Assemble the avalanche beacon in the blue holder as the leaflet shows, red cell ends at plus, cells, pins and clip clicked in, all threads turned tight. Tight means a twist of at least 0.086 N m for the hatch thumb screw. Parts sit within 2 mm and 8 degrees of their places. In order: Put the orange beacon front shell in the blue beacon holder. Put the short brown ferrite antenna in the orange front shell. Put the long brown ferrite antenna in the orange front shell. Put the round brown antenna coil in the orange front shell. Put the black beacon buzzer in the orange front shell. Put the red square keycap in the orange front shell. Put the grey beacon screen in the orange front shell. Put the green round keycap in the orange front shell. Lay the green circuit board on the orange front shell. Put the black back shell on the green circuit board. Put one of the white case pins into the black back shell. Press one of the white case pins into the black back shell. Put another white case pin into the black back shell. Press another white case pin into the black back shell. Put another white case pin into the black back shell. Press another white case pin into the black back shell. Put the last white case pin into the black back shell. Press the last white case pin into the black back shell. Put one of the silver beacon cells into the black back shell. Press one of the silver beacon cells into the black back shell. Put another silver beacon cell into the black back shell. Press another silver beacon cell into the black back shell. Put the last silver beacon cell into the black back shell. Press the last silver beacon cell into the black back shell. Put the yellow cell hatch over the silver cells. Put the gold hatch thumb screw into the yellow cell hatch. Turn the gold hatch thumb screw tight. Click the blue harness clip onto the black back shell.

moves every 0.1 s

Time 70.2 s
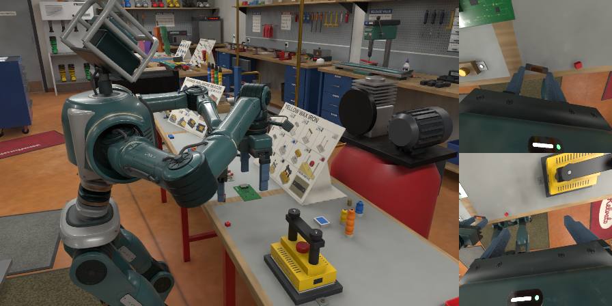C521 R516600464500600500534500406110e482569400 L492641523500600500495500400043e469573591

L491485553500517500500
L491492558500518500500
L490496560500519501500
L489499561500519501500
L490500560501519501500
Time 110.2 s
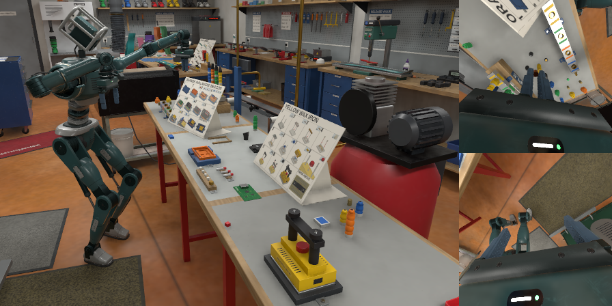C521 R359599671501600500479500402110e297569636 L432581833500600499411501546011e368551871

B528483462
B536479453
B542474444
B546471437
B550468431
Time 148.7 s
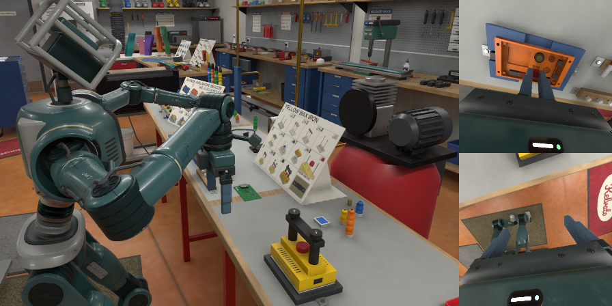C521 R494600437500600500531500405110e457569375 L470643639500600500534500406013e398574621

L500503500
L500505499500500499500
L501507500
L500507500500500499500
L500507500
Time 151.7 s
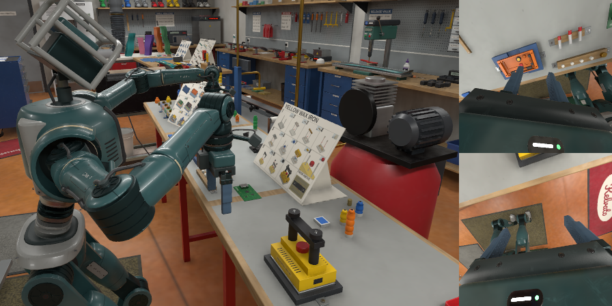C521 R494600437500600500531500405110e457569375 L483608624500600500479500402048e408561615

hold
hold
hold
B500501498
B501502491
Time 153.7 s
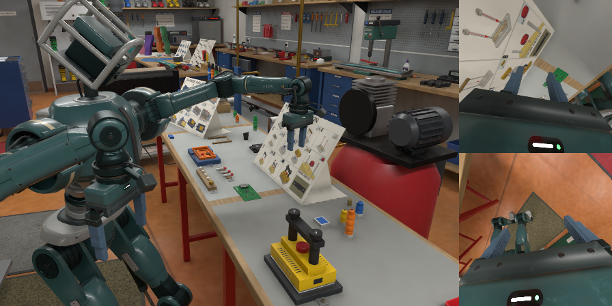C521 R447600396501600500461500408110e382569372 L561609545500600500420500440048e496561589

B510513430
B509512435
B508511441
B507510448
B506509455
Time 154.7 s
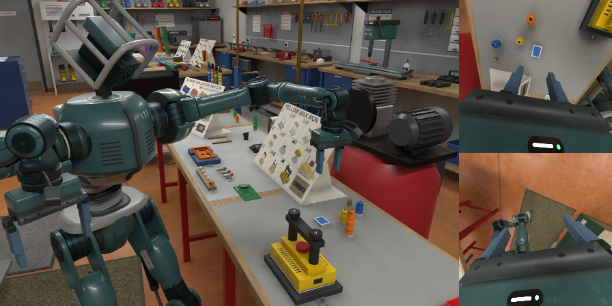C521 R421600391500600500435500424110e348569389 L574608498500600500406500467048e527561557

hold
hold
hold
L499506499500499500500
L498514498
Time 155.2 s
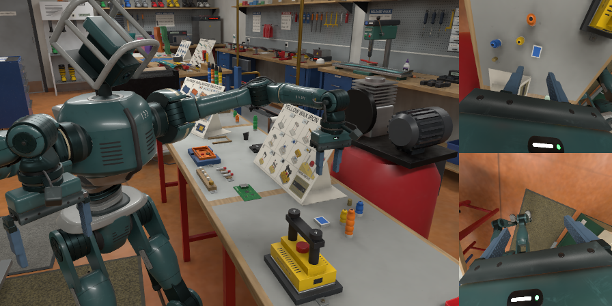C521 R421600391500600500435500424110e349569389 L573610498500600500406500466048e527561557

L498525498500499500500
L499534498500499500500
L499541499
L499544499
L499545500
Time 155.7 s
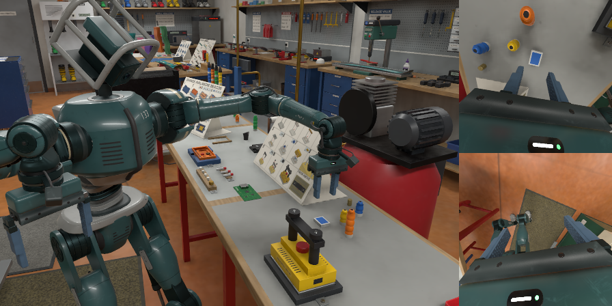C521 R421600391500600500435500424110e349569389 L573631497499600500406499465048e529568557

L500544500
L500536500
L499527500
L499516500
L500508500
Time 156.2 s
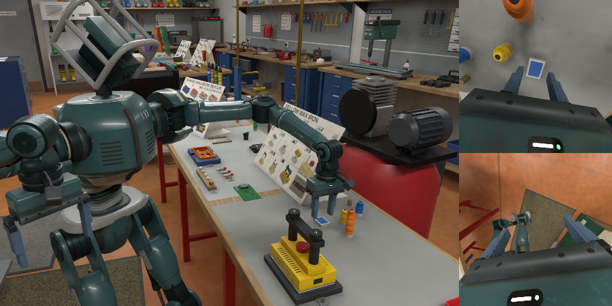C521 R421600391500600500435500424110e349569389 L573647497500600500407499465048e529576556

L500503500
hold
hold
hold
hold
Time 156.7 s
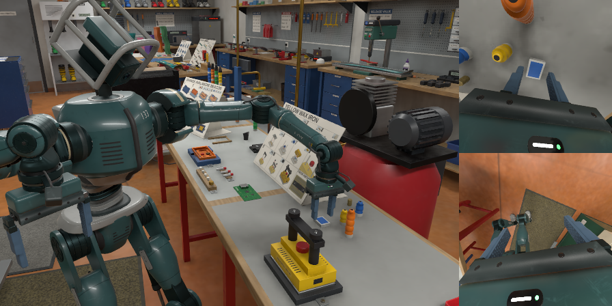C521 R421600391500600500435500424110e349569389 L573647497500600500406500465048e529576556

L501502500
L501504500500501500500
L500508500500502500500
L500509500
L500508500
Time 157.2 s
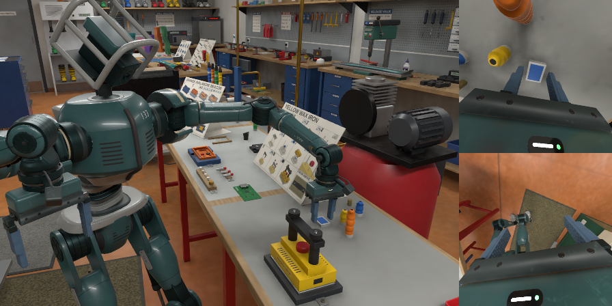C521 R421600391500600500435500424110e349569389 L573650497500600500406500466048e529577555

L500505500
L500503500
hold
hold
L500500500500500499460
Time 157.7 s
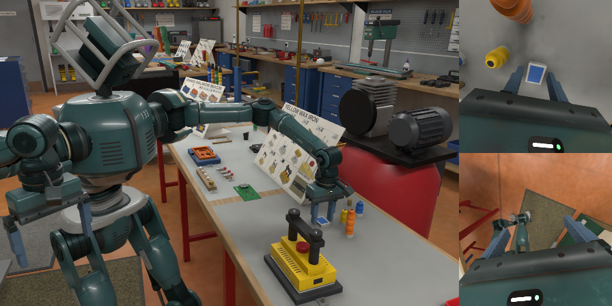C521 R421600391500600500435500424110e349569389 L573652497500600500406500466048e530578555

L500500500500500500460
L500499500500500500460
L500500500500500500464
Re500500500 Le500496499
hold
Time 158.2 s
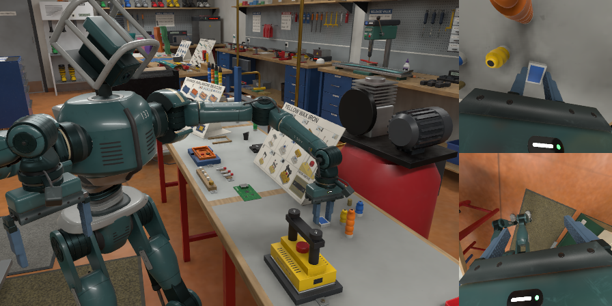C521 R421600391500600500435500424110e349569389 L573652497500600500406500466033e530577555

hold
hold
L500494500
L499487500
L495476499500497500500
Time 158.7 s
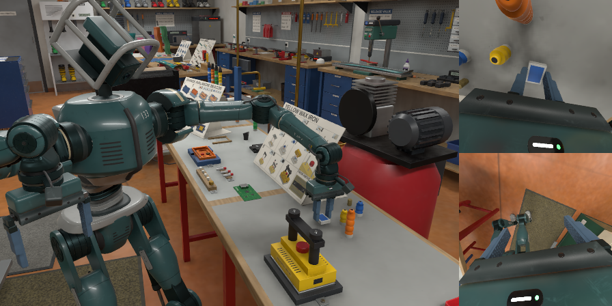C521 R421600391500600500435500424110e349569389 L573648497500600500406500466033e529576556

L490469498500493500500
L480471496500488500500
L472479495500484500500
L476489496501485500500
L485496498501490500500
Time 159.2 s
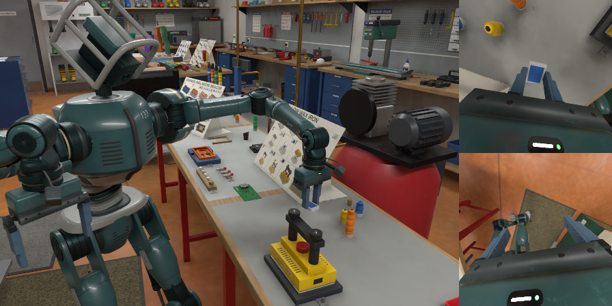C521 R421600391500600500435500424110e349569389 L561636495501600500417501445033e528570561

L492500499
hold
hold
hold
hold
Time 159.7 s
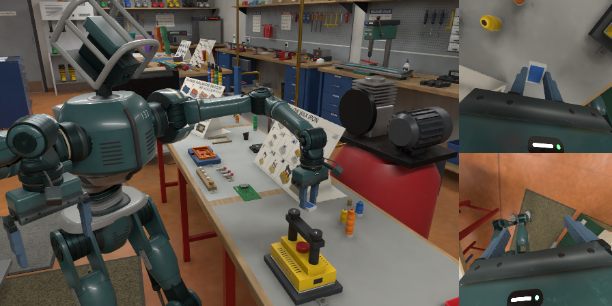C521 R421600391500600500435500424110e349569389 L560636495500600501418501443033e528570562

hold
B497501500
B492502499
L500500500499499500500 B487504498
B481506496
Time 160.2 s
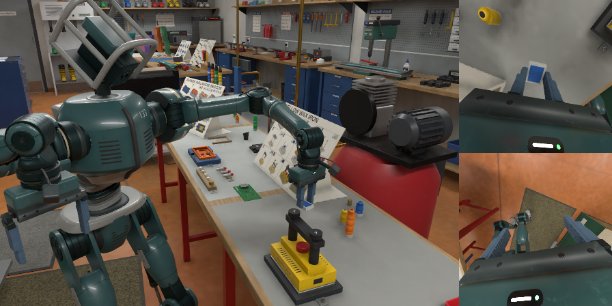C521 R418600394500600500435500424110e347569391 L558636497500600500418500443033e527570564

L500500501500500500500 B476507495
B471509495
B466510495
B461512493
B457513492
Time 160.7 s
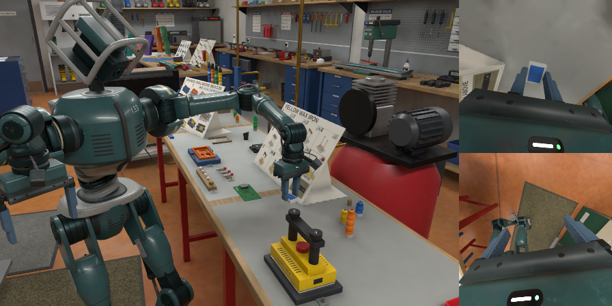C521 R405600410500600500433500426110e335569408 L547636510500600500416500445033e518570576

B452515491
B449516491
B445517491
B442518490
B439519489
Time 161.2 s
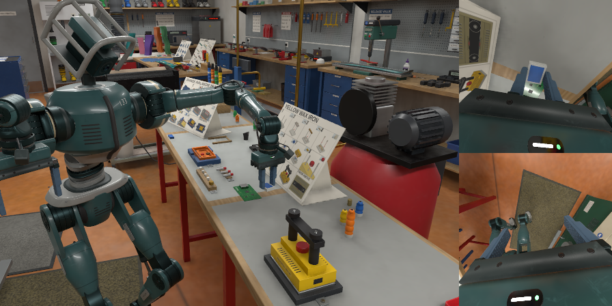C521 R384600437500600500431500428110e315569436 L530636532500600500414500448033e504570598

B437519489
B435520488
B434521488
B432521488
L500500500 B430521488
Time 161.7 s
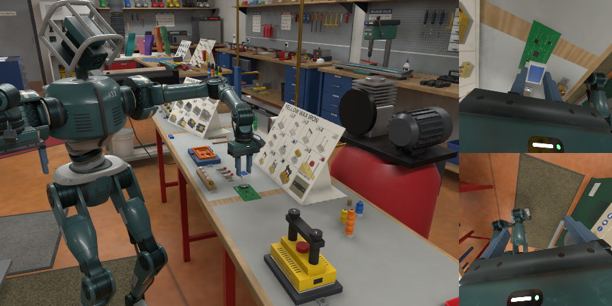C521 R361600471500600500427500431110e291569473 L511636559500600500412500452033e488570626

B431521488
B430522488
B432521488
B433521488
B433521488
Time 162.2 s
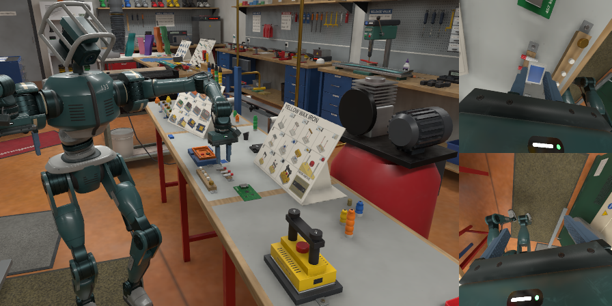C521 R338600507500600500424500435110e268569512 L492636588500600500410500456033e472570656

B436520488
B438519489
B440518489
B443518490
B446517491
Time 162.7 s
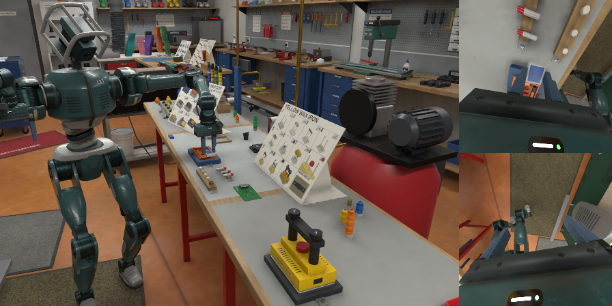C521 R319600540500600500422500438110e250569549 L476636614500600500408500460033e459570684

B450515491
B455513492
B458513492
B463512493
B468510494
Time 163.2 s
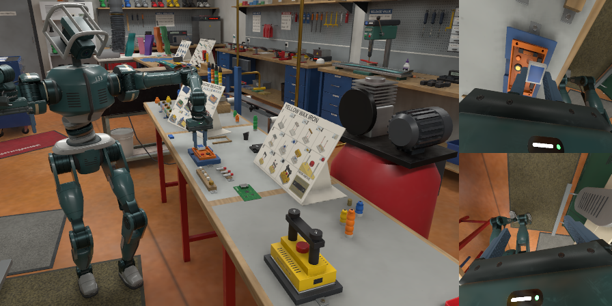C521 R307600563500600500420500440110e237569575 L466636633500600500407500463033e451570704

B473508496
B478506496
B483505497
B488504498
B494502499
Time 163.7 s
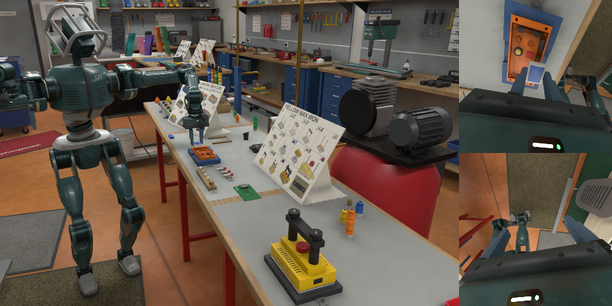C521 R302600573500600500419500441110e232569588 L462636641500600500407500464033e447570713

hold
hold
hold
hold
L502502504
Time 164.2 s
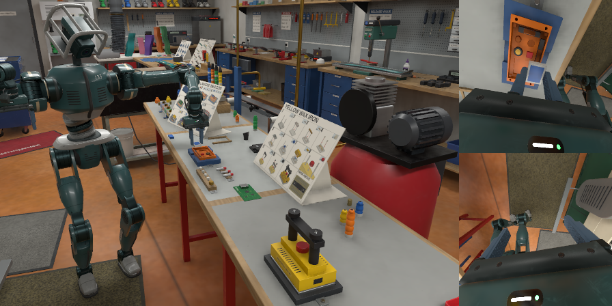C521 R302600573500600500419500441110e231569588 L462636640500600500407500464033e447570713

L503505506
L503511506
L502515504
L501513502500499500500
L501508501
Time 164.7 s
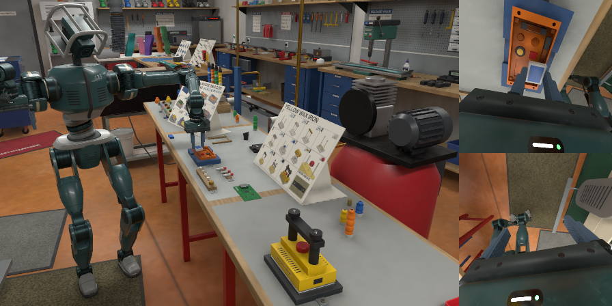C521 R302600573500600500419500441110e231569588 L463642643500600500407500463033e447572715

hold
L500501500
hold
hold
hold
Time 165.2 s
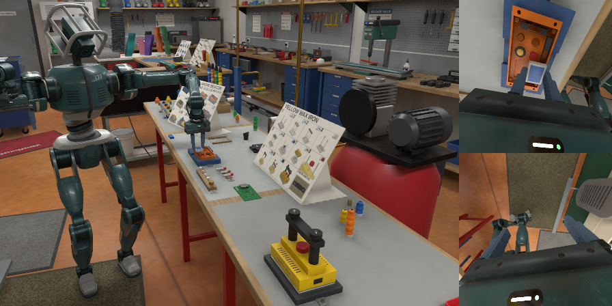C521 R302600573500600500419500441110e231569588 L463643643500600500407500463033e447572715

hold
hold
hold
hold
L500499499
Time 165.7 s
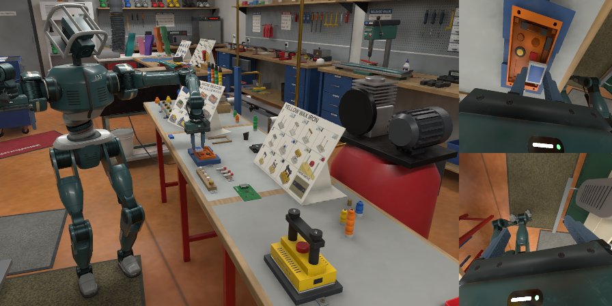C521 R302600573500600500419500441110e231569588 L463643643500600500407500463033e447572715

hold
hold
hold
hold
hold
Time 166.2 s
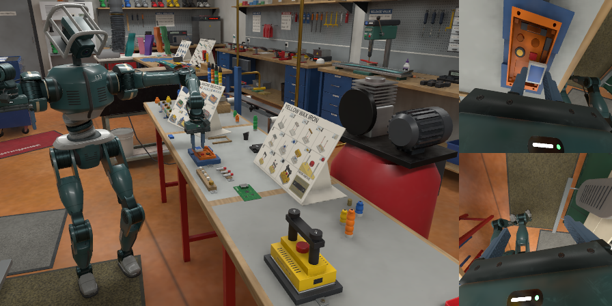C521 R302600573500600500419500441110e231569588 L463643643500600500407500463033e447572714

hold
L503501503
L506501506499501500500
L507501508
L508501508499501500500
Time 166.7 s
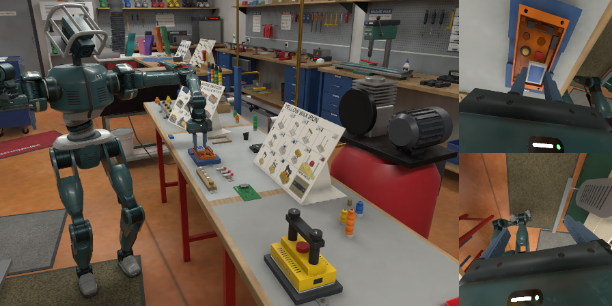C521 R302600573500600500419500441110e231569588 L466643645500600499407500464033e447573717

L508501508500501500500
L507501508500502500500
L504502505
L502503501
L501505500
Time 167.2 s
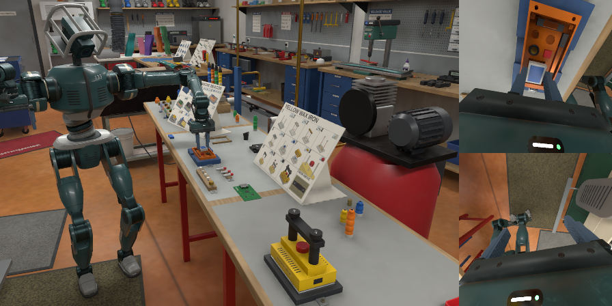C521 R302600573500600500419500441110e231569588 L469644648500600499406500466033e447573719

L500507500
L501507501
L501506500
L500503500
hold
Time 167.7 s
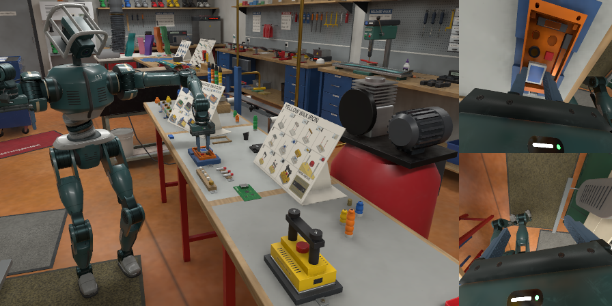C521 R302600573500600500419500441110e231569588 L469647648500600499406500466033e447575719

hold
hold
L500500500500500500510
L500500500500500500503
hold
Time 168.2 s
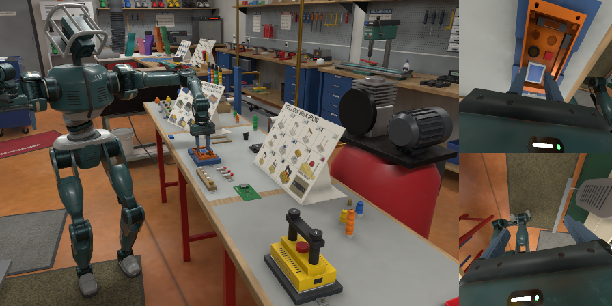C521 R302600573500600500419500441110e231569588 L469647648500600499406500466036e447575719

hold
hold
hold
L499499500
L499498499
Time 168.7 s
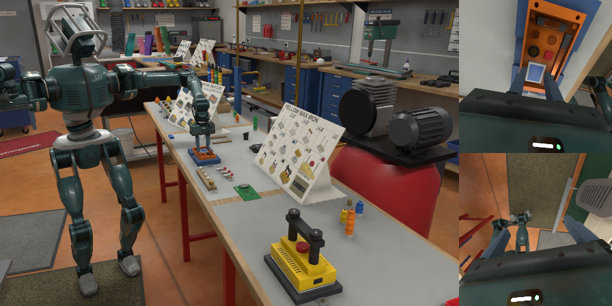C521 R302600573500600500419500441110e231569588 L469647648500600499406500466036e447575719

L498497499
L498496499
L499490499
L499482500
L499469500
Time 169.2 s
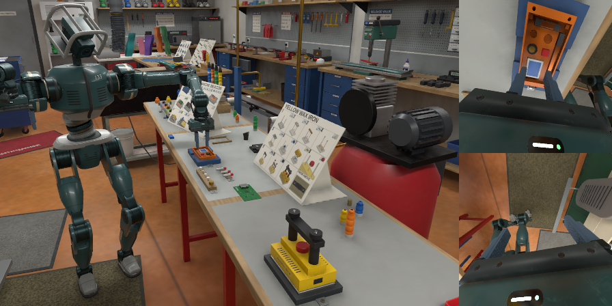C521 R302600573500600500419500441110e231569588 L468640648500600499406500466036e447573719

L500458500500500500493
L499450499e498481502
L498446499
L497444499
L496443498501499500500
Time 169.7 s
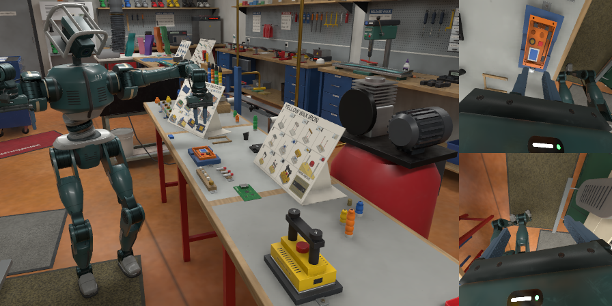C521 R302600573500600500419500441110e231569588 L467611647500600498406500466029e446564721

L494444498
L491445497
L487449496e494478491
L483456496501499501500e493479491
L483473497
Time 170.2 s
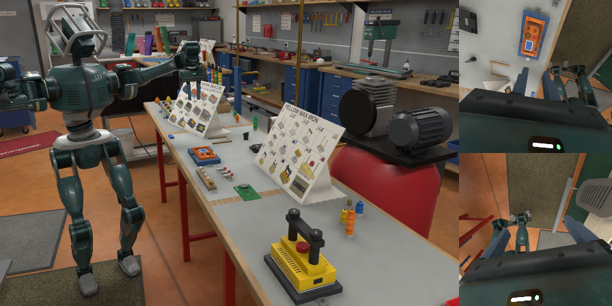C521 R302600573500600500419500441110e231569588 L459584646500600499406500465029e443553716

L485487496500499500500
L492496498
hold
hold
hold
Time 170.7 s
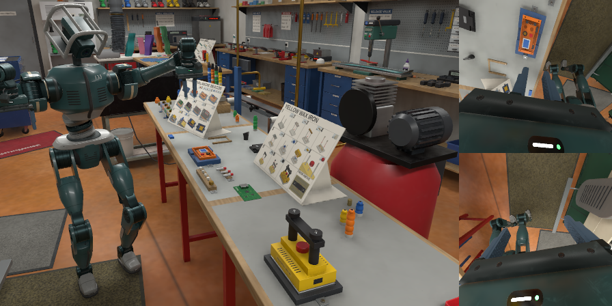C521 R302600573500600500419500441110e231569588 L456582645500600499407500464029e443551716

hold
hold
B498502503
B495505509
L500500501 B491509516
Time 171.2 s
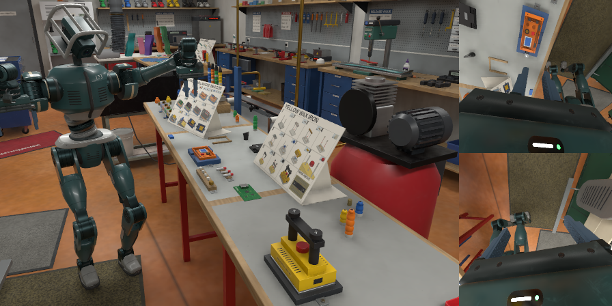C521 R304600574500600500420500440110e233569588 L458582650500600500407500462029e443551719

L500500501 B486513523
B482516529
B478519535
B475522540
B472525546
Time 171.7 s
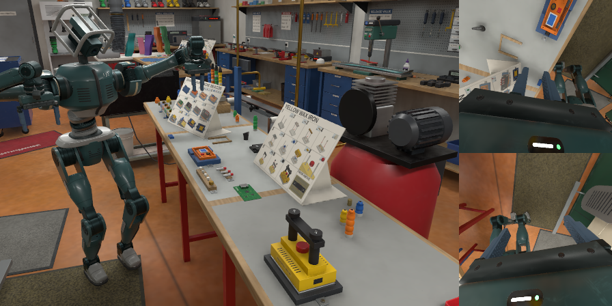C521 R321600589500600500429500430110e247569593 L463582684500600500413500451029e440551747

B469527550
B466529555
B464531558
B462533561
B461534563
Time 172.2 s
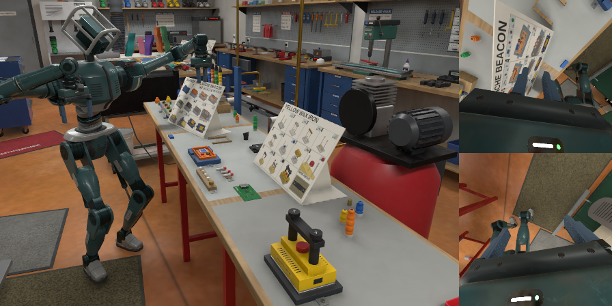C521 R345600619500600500446500416110e271569606 L463582743500600499426500433029e426551798

B460534565
B458535567
B458536567
B458535566
B459535565
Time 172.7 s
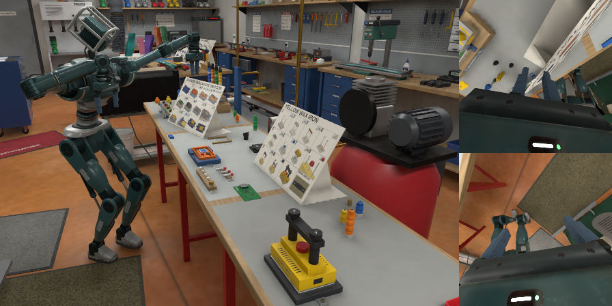C521 R363600659500600500469500405110e295569627 L446582808500600499446500416029e397551852

B460534564
B462532561
B463531559
B465530556
B468528552
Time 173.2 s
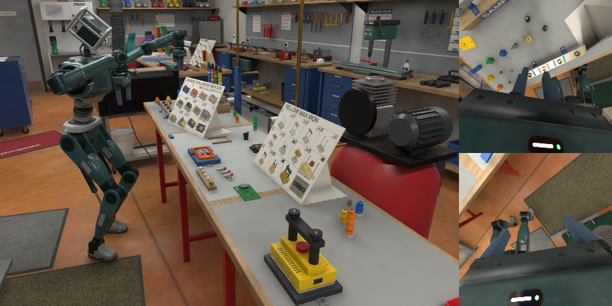C521 R370600697500600500491500400110e312569652 L417582862500600499466499406029e358551894

B472525546
B475523542
B478520536
B482517530
B485513524
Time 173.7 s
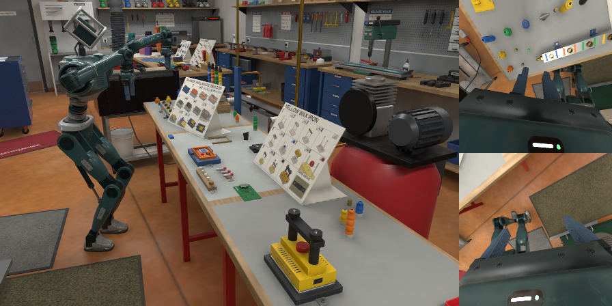C521 R370600722500600500506500400110e319569670 L393582891501600499480500402029e328551917

B489509518
B494506511
B498503505
hold
hold
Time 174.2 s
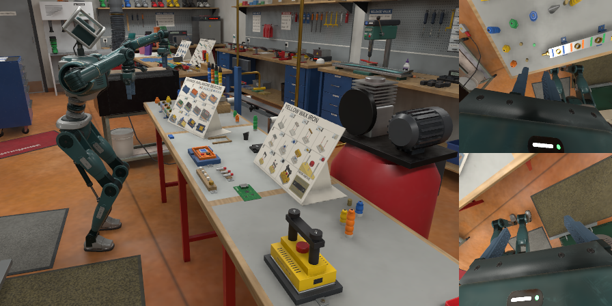C521 R370600727500600500508500400110e321569674 L388582897500600500483500402029e320551921

hold
hold
hold
hold
L502507501
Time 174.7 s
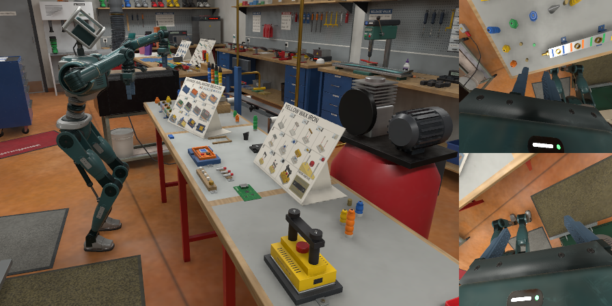C521 R370600727500600500508500400110e321569674 L388582896501600500482500402029e320551921

L503516503
L504527504500501500500
L505537503
L503544503500501501500
L501546502
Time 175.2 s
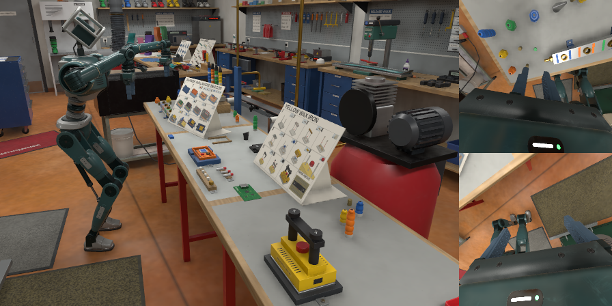C521 R370600727500600500508500400110e321569674 L390601898499600500481500402029e320558923

L500547500
L500548500e497514505
L500551500
L500550500
L499551500
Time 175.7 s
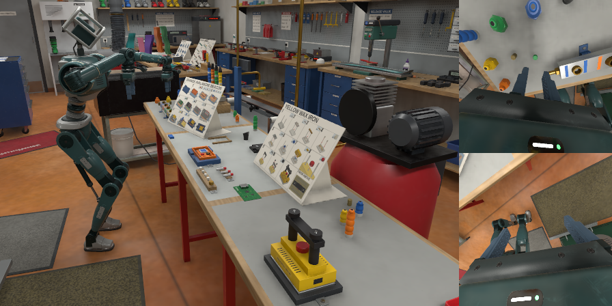C521 R370600727500600500508500400110e321569674 L390629898499600500481500402029e320567926

L499548500
L499541500
L500530500
L500519500
L500509500
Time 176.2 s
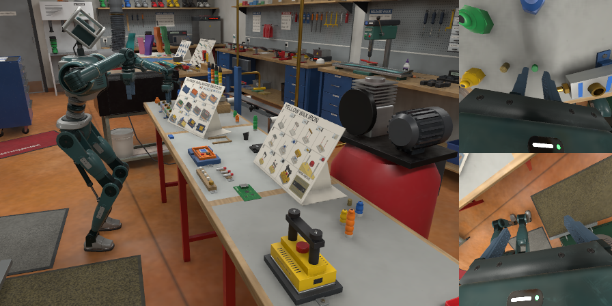C521 R370600727500600500508500400110e321569674 L390646898499600500481500402029e322574925

L500503500
hold
L500500500
hold
hold
